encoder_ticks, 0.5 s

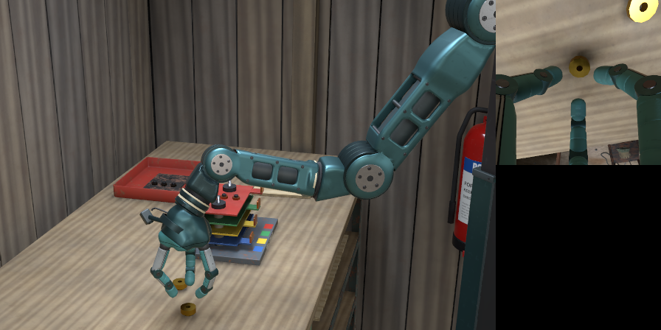R joints 24 28 74 16 -65 155, 565 -190 911, 0 0 -100, -100 3 0, 39, tips 0 -29 152, 24 14 152, -24 14 153. Torso joints 771. Base. Camera 1003 844 1555, -45 -82 -34, -88 48 0
2325,2368,2891,2230,1305,3815,39,0,-29,152,24,14,152,-24,14,153,771,0,0,2048

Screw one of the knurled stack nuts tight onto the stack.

2328,2365,2863,2236,1337,3802,40,0,-28,151,24,14,152,-24,14,152,771,0,0,2048
